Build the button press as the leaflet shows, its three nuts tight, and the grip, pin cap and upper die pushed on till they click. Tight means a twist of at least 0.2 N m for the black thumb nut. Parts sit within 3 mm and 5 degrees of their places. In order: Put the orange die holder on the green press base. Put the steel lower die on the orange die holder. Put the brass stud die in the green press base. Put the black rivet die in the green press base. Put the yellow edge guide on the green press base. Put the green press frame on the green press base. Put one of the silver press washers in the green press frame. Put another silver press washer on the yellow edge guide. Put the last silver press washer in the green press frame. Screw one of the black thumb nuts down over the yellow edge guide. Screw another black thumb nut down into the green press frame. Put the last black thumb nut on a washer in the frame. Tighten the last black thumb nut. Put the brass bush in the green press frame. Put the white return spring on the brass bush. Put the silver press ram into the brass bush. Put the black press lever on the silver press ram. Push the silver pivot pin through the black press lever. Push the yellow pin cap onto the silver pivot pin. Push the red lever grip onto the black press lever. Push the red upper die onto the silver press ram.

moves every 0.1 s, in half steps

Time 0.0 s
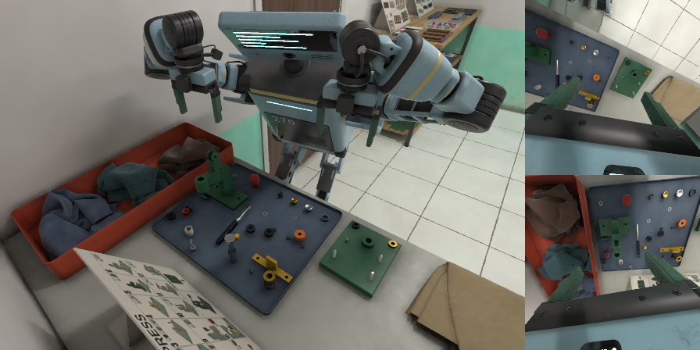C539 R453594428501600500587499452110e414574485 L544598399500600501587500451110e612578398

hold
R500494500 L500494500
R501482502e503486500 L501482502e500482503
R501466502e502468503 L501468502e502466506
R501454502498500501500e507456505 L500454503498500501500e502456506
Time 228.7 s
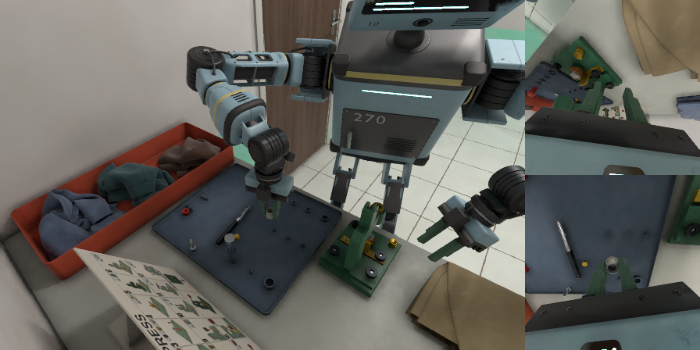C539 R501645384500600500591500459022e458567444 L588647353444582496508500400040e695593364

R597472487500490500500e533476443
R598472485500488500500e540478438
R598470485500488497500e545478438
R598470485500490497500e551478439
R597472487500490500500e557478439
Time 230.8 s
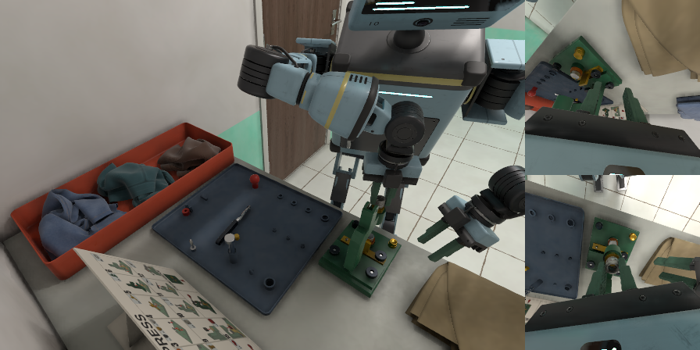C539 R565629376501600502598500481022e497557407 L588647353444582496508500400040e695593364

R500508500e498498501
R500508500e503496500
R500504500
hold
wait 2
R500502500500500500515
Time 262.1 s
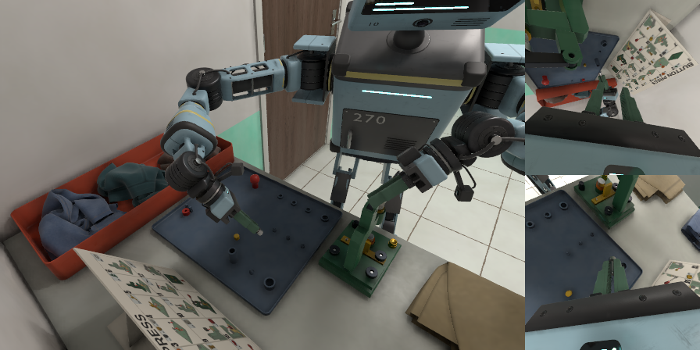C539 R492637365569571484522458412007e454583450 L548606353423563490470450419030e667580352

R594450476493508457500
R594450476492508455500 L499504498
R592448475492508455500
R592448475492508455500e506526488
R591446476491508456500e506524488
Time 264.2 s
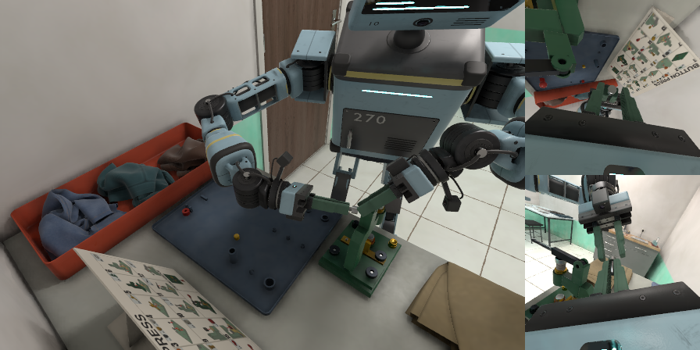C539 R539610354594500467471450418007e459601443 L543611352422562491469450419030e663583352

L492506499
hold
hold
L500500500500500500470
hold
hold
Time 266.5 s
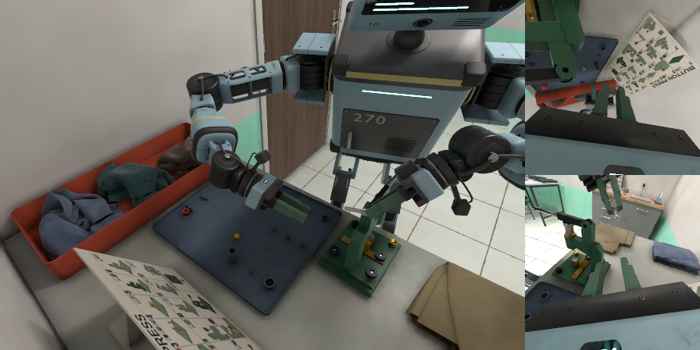C539 R517625362583535457470465412030e452588458 L547611350422562491469450419014e667584352

R437564530537522537500
R435566531537520537500
R435564534537520537500
R438562534536522538500e501458502
R435562534536522538500e503466495 Le500494500
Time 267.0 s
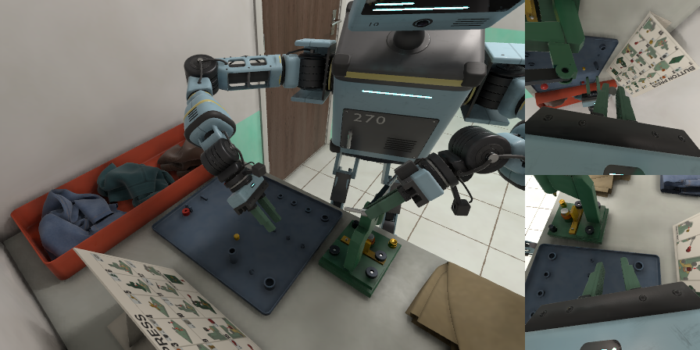C539 R500643371555574462460483410030e451577463 L547611350422562491469450419014e667584352

R432562536537522537500e504484489
R432560536537522537500e503498488
R435560537538520538500e504510479
R436556536537520537500e504508473
R436552536534520537500e508502463
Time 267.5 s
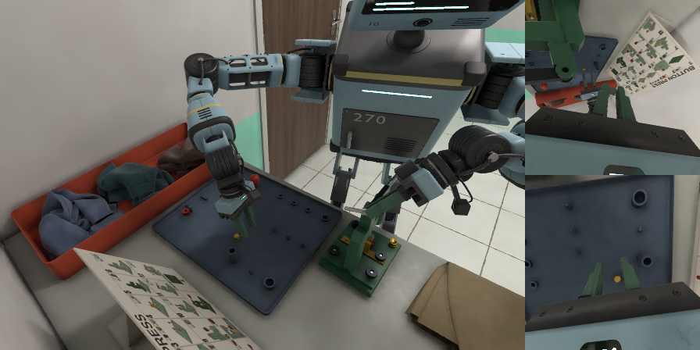C539 R481659381519597485446497416030e452577458 L547611350422562491469450419014e667583352

R448546534529518530500e506508472
R466530522519512521500e505510478
R483516511512506511500e503510488
R492506503e503506490
hold
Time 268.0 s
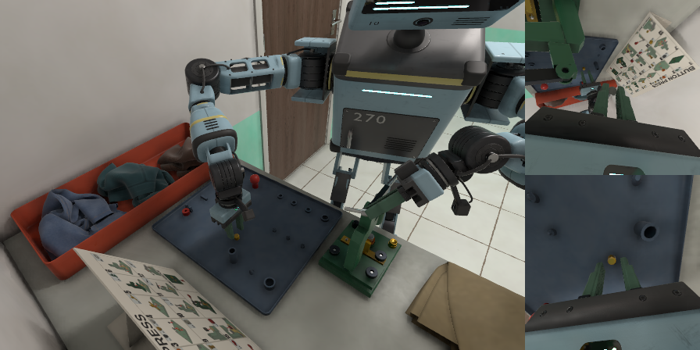C539 R472667386501600500438501421030e453579453 L547611350422562491469450419014e667583352

hold
hold
R501504502
R502510503501500502500
R502520503
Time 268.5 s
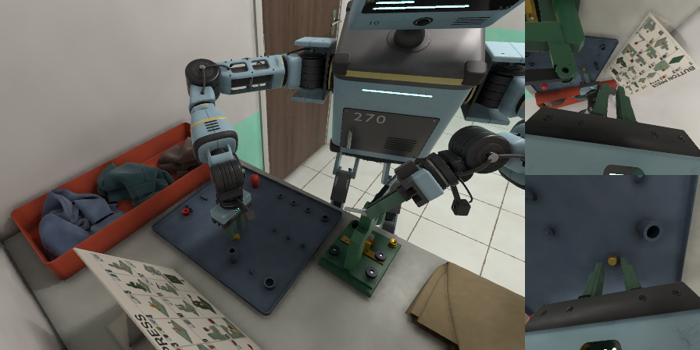C539 R473668387500600500438501421030e453579453 L547611350422562491469450419014e667583352

R503526500500498500500
R502524499
R500516500
hold
R500502500
R500500500500500500470
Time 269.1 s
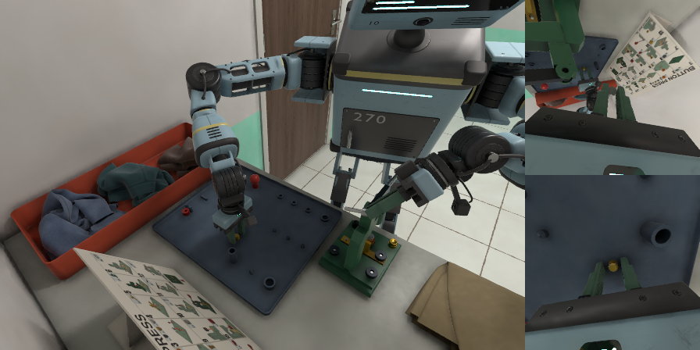C539 R473673387500600500439501421030e453581452 L547611350422562491469450419014e667583352

hold
hold
hold
hold
hold
R500492500 L511498501500506500500
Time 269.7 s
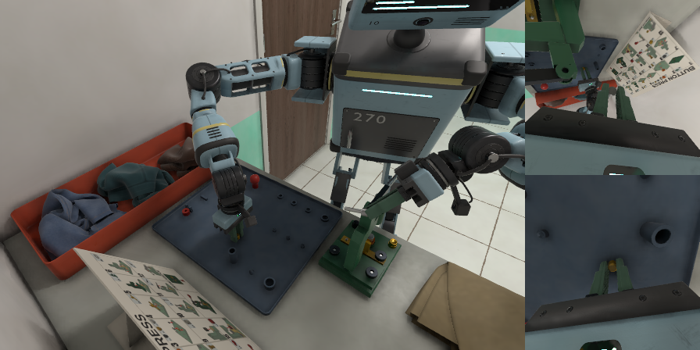C539 R473673387500600500439501421015e453581452 L547611350422562491469450419014e667583352

R500484500 L527498502501512502500
R509470498499502496500 L547504501501520502500
R520460497497506490500 L562514501501528502500
R541458493497512477500 L568530502501532502500
R559460491495518465500 L564546503503530500500
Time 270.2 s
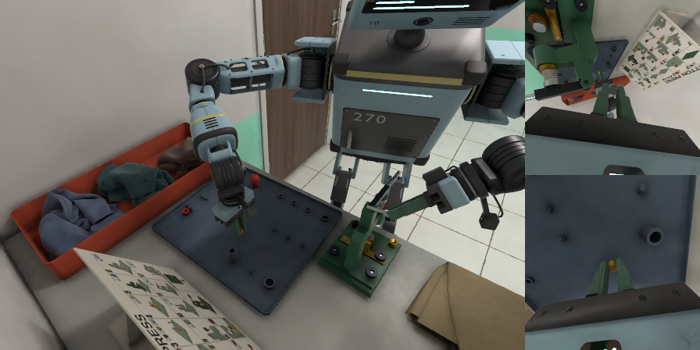C539 R478664386510600498435505424015e452579455 L561615350422562508453450427014e680587356

R571462489493522457500 L548548505500524500500
R578460486491524453500e495504519 L527540509500518500500
R580458485491526451500 L509524508
R580458485491526451500 L499510506500504500500
R577458484491524451500 L497502505
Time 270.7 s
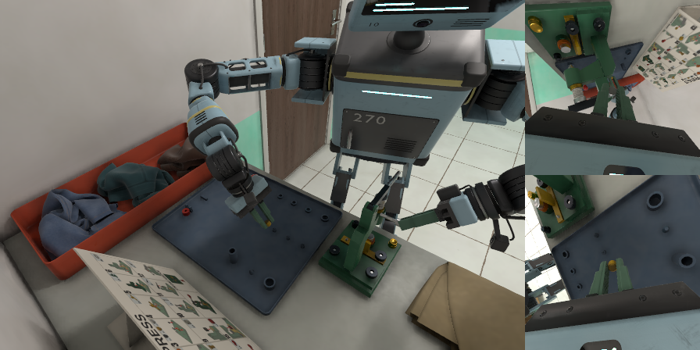C539 R499653382549586485427531439015e451581461 L567623352423561519444450434014e685594359

R576458486493524452500
R576456486491526453500
R576454483490526452500
R576454483491526451500
R574454484491524451500e500524510
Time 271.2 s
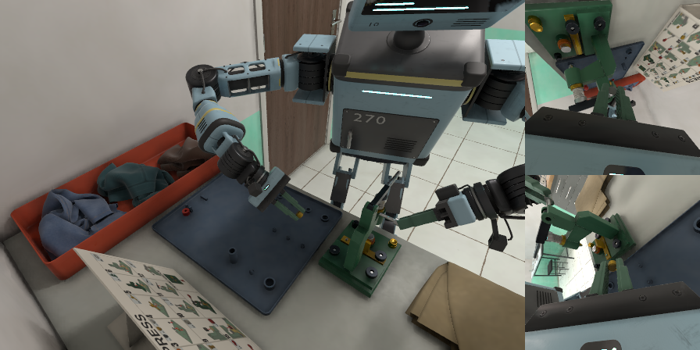C539 R520640378575556465434559453015e450588466 L567623353423561519444450434014e685594359

R574452484490526449500
R573452483490526452500
R567454485491524453500
R564454484491524453500
R559462484492522461500
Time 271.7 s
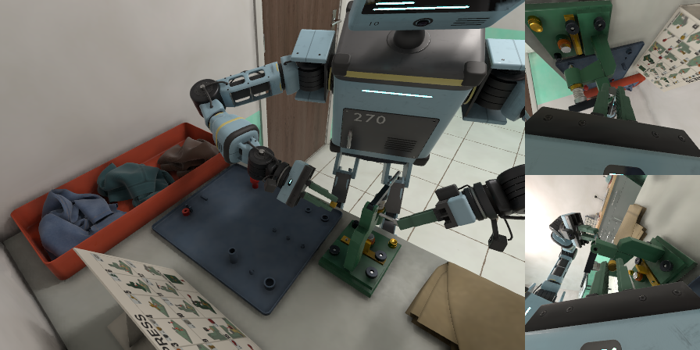C539 R539627374581516443457581461015e452601467 L567623353423561519444450434014e685594359

R550470483493518469500
R537480486495512478500
R523490490498506488500
R511496494
R504500499499500498500
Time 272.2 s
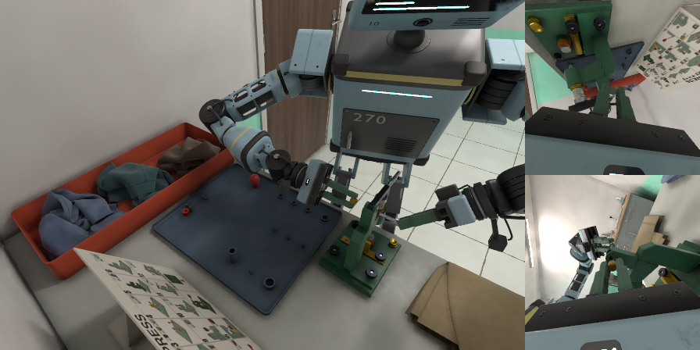C539 R548622371576501435467587463015e456615465 L567623353423561519444450434014e685594359

hold
R500500500
hold
L501500502
L501500504499500498500
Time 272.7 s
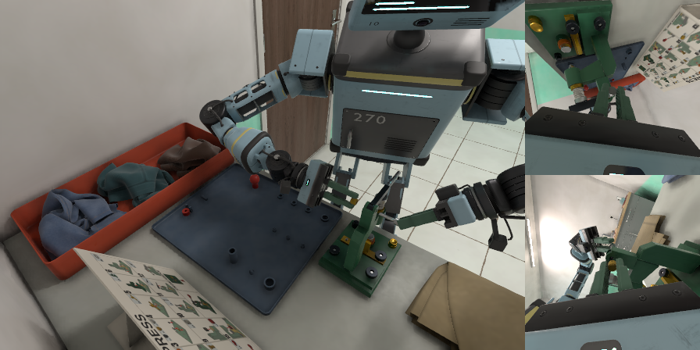C539 R548622371576500435468587462015e457616465 L567623353423561519444450434014e685594359

L498500507
L493498508
L492500506
L492500506
L492500509
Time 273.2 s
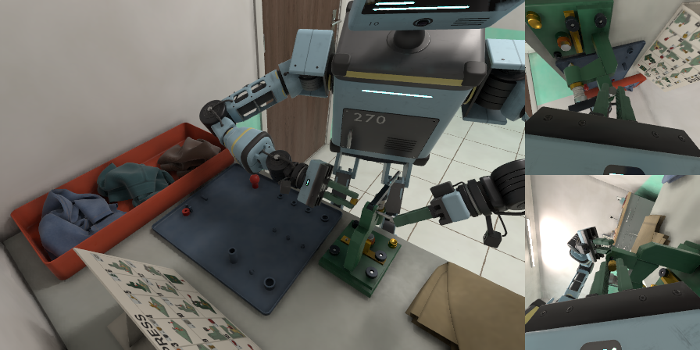C539 R548622371576500435468587462015e457616465 L566623355424562519443450434014e684594358

L492498509
L492500506
L492500506
L492500506
L492500506e495492497
